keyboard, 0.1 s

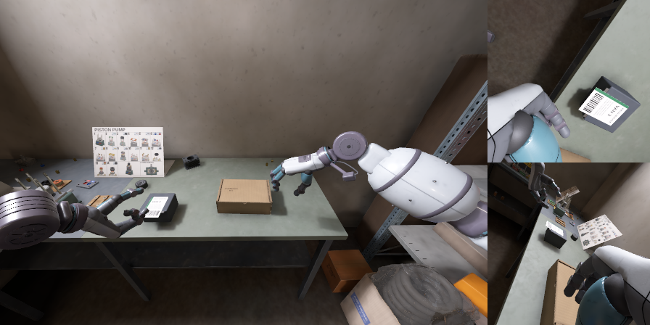R 162 418 464, -13 98 13, -95 -16 27, 53, tips 21 21 153, 30 94 154, 6 95 154. L -347 420 390, 42 19 89, 0 -98 21, 40, tips 22 -13 153, 22 -93 155, 9 -55 93. Base. Head 0 33. Camera 623, 0 54 84, 100 0 0

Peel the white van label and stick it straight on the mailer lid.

L> a9 f14 s5 x13 thumb 0 -3 0
